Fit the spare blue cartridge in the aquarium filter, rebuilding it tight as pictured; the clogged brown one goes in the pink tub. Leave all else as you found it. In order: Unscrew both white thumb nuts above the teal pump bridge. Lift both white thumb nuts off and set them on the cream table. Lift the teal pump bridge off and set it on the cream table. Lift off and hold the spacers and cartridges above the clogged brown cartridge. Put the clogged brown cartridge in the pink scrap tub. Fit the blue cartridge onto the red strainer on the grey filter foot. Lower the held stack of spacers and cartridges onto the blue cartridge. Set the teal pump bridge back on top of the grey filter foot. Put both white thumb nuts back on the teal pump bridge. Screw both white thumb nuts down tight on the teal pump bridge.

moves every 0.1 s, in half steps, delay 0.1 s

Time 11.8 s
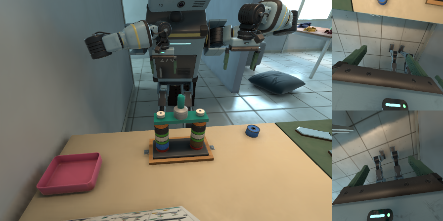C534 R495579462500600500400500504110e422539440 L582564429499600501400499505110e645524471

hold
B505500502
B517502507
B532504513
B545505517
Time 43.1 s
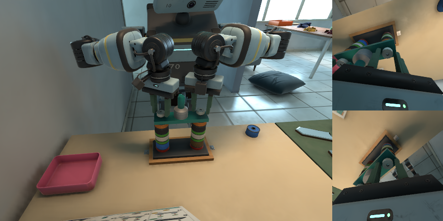C534 R495579364500600500412500547039e427536400 L529579365500600500591500459038e595533402

R500500500500492500479 L500500500500492500479
R500500500500454500500 L500500500500454500500
R500500500500412500500 L500500500499412502500
R500500500500392500500 L501500498499392502500e502492501
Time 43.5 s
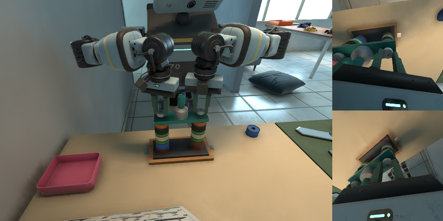C534 R495579364500600500401500516027e427537400 L528579365500600500600500491027e595534402

R500500500500386500500 L501500498499388502500
R500500500503386500500e500500500 L500500500499388502500e502490504
R500500500503388500500 L501500498499386502500
R500500500500388500500 L501500498497386503500e503488503
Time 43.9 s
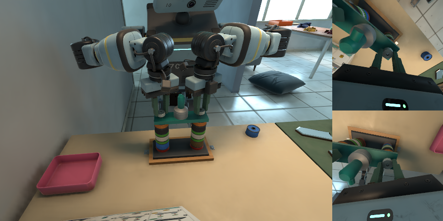C534 R495579364500600500416500446027e427537399 L529579365500600501580499560026e595532403

R500500500500388500500 L501500498497388503500
R500500500503388500500 L501500498497388503500
R500500500503386500500e501502498 L501500498496388502500e506488502
R500500500503386500500 L501500498496388502500
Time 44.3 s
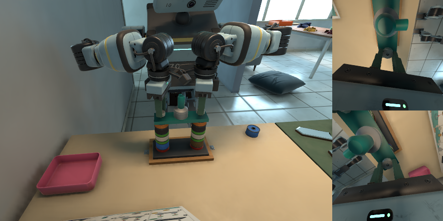C534 R495579364500600499494499400027e427538399 L529579365500600501499499600026e595529403

R500500500503388500500 L501500498496386502500
R500500500503388500500e501502498 L501500498497386500500e503486503
R500500500503388500500 L501500498497388500500
R500500500502388501500 L501500498497388500500e502486504
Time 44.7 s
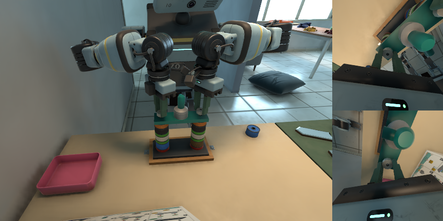C534 R495579363501600499562499422027e427539399 L528579365500600500432500573026e596528403

R500500500502388501500 L501500498497388500500
R500500500503386503500 L501500498499386502500e497484503
R500500500503386503500 L503500497499388502500
R502500501502388501500e504500498 L503500497499388502500
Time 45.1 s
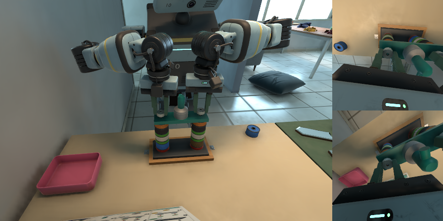C534 R495578364500600500600500505027e428540399 L528579366500600500401500489026e595525404

R500500500500396500500 L503500497498394499500
R500494500500434500500 L504494498498432499500e499484504
R500490500503474500500 L504490498
L504490498
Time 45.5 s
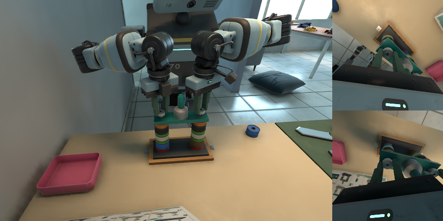C534 R495578364500600500586500552027e428540399 L528578366500600500418500442026e595523405

R500498500500500500500
hold
hold
R500480500 L503478497
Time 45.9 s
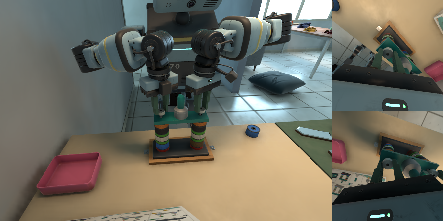C534 R495577364500600500585500553027e428540399 L528577366500600500418500442026e595522405

R498462499500504500500e500466503 L504460498
R483456499500518500500e487450510 L517458501498510499500
R463468498500534500500 L532472508500522500500
R443498495500546500500 L551500513502538501500
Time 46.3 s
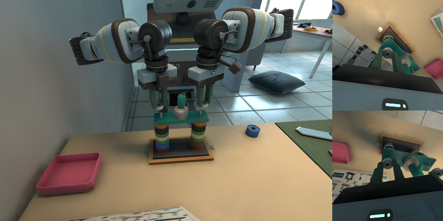C534 R492570363500600500589500545027e427534400 L531570366501600499416500446026e595519406

R430532494500554500500 L567530519503550500500
R428560496500556500500 L575558519501554498500e575530515
R434580498499554502500 L570576518501554498500e571536517
R442592499500550503500 L560590518501550498500e561548514
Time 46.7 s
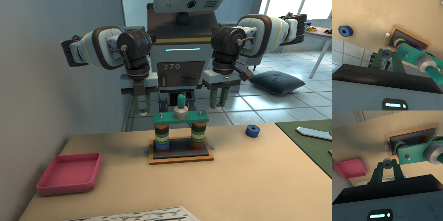C534 R476581362500600500600500502027e413539406 L547581370500600499401500484026e613525409

R452598499500548500500 L550596515500546500500e548550511
R463604498500548500500 L538602513500542500500
R473608499499550502500 L528604510501540498500
R484602497499548502500 L516602505500534500500
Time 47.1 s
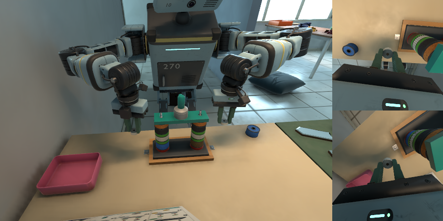C534 R469600362500600500595500470027e408546409 L555600372500600499401500513026e620534411

R494596498499544502500 L507598503502528501500e500548497
R500578497499532502500 L503578503500518500500e495534496
R503558500498518499500 L500558500500510500500e497526497
R502544501498508499500 L500544500500506500500
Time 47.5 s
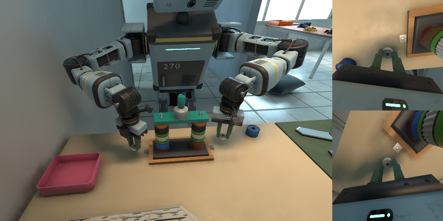C534 R468620361500600500583500444027e408557410 L557620373500600500405500531026e621545411

R499534502 L500534500
R500518500 L499520502
hold
R498512499
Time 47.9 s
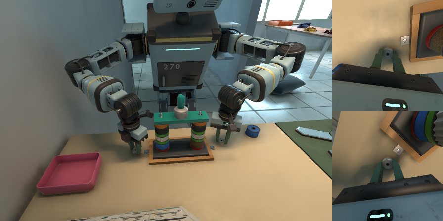C534 R468623361500600499582499442027e408559410 L557625373500600499405500532026e620548410

hold
R498512499500500500517 L500502497500500500517
hold
hold
hold
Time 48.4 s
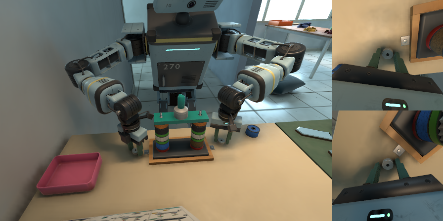C534 R467625361500600500582500442044e408560410 L557625373500600500405500532043e620548410

R502494501 L502496501
R502478501 L500482500
R500458500500500500532 L500466500499500502532
R497440497 L500454500495500503500
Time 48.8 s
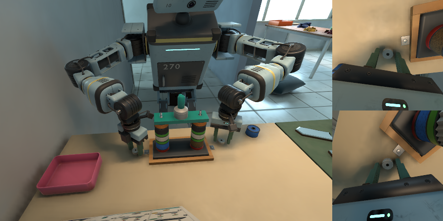C534 R468623361500600500582499442044e408559410 L557624373500600500405500532043e621547410

R493428497500502500500 L498456499489502504500
R484412492502504501500e492456501 L494466495475506508500
R474398484502506501500e490450502 L489478494462510515500
R471392479500510500500e494450501 L485482493448514522500e555502537
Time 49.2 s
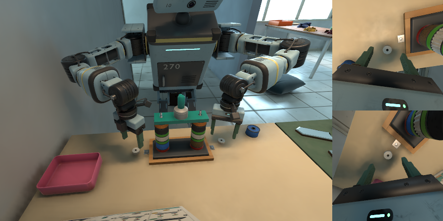C534 R466608360500600499581500441076e406552411 L556615372497599489406501534075e625543413

R475392477500514500500 L477480494439518530500e562514545
R490400474500520500500 L464478497437522534500
R506412477500524500500 L456478503438524535500e551570549
R529426480500530500500 L445476507441524537500e539588547
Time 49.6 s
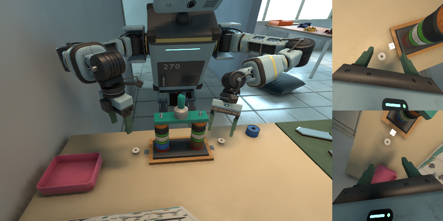C534 R461583355500600499573499432076e408540409 L550610371472580447412500547075e639551424

R556440489500534500500 L437474511447524537500e521590540
R581456499500538500500 L439476515456522532500e506580531
R602470508500540500500 L450482514467516525500e498562522
R615484516500540500500 L467490509479510516500
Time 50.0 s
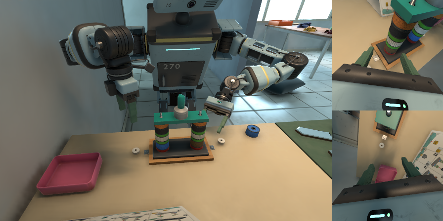C534 R472571353500600500556500417076e416535405 L540606372448551431420499560075e641564430

R619494522499538502500 L485496503
R619504525500534500500e578490473
R618506526500532500500
R612508527498530499500
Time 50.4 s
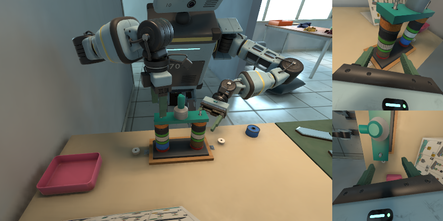C534 R497570358500600500531500405076e433532398 L535605374442540429423500563075e641570431

R605508529498528499500
R586510524500524500500
R566512517500516500500e551494495
R538504507498510499500e527492499
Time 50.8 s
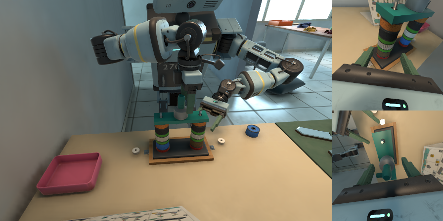C534 R519572364499600500511500401076e450532395 L535605374442540429423500563075e641570431

R515500504
hold
hold
hold
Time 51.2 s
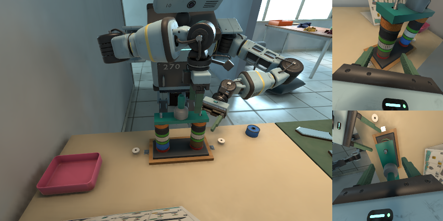C534 R524572366500600500506500400076e454531395 L535605374442541429423500563075e641570431

hold
R500518500
R500538500
R500548500
R500546500503500500500
